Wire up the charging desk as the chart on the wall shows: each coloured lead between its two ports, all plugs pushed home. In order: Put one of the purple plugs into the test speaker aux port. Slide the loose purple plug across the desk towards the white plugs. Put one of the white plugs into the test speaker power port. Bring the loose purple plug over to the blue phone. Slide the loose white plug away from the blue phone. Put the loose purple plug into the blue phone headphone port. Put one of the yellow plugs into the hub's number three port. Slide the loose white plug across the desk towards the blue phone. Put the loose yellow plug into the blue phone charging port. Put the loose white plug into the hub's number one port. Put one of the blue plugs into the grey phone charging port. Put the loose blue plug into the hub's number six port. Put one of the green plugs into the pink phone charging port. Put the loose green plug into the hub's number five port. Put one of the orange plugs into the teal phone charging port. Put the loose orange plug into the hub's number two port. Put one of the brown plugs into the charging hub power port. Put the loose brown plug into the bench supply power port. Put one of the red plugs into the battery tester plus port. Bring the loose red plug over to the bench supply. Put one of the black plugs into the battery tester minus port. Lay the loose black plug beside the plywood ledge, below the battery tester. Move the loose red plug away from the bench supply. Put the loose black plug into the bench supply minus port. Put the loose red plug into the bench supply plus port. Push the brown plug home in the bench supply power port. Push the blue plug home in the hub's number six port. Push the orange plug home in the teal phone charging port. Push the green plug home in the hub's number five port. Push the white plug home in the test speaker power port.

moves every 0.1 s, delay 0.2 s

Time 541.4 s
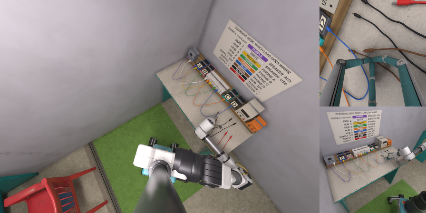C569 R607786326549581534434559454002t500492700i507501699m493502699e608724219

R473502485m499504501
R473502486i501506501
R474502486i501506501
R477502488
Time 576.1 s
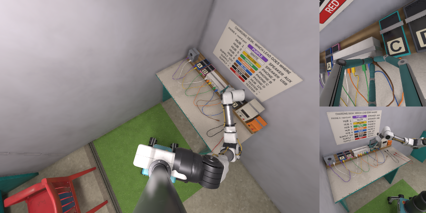C569 R632759387515582556479558421006t500494698i509504699m490504699e606723259

R498508496511499497500t500498500i502502500m498502500e515492469
R498509495518499496500t500498500i502502500e511498457
R497510495522499495500t500498500m499502500
R497510496523499495500e492514457
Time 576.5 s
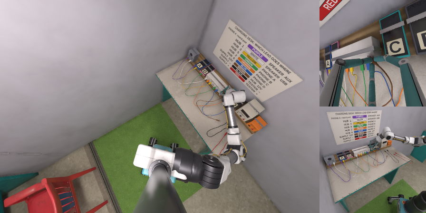C569 R633761387515578561482563424009t500491698i511504699m488505700e611721250

R497509497524499495500e487517462
R497508497520499496500e487515470
R497506498513500497500m500499500e490511482
Rt500502500e495505492
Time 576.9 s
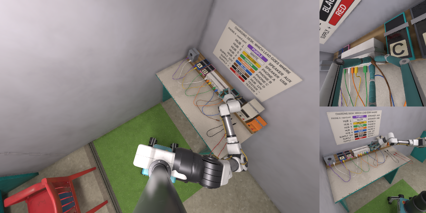C569 R633762387518559579487581443012t500489698i512505699m487506700e607726238

Rt500503500
R498502499501500500500
Rt500503500
hold
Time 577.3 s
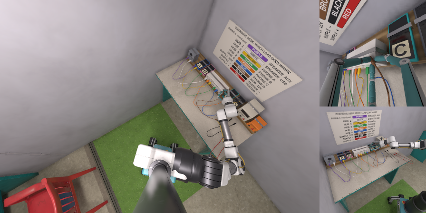C569 R633762387519552583488586450012t500489699i512505699m487505700e605728236

Rt500501500i501502501m501501500
R499503499503500499500t500499500i497500501m505499500
R499504498508500498500
R498505497513500497500i496498500m505498500
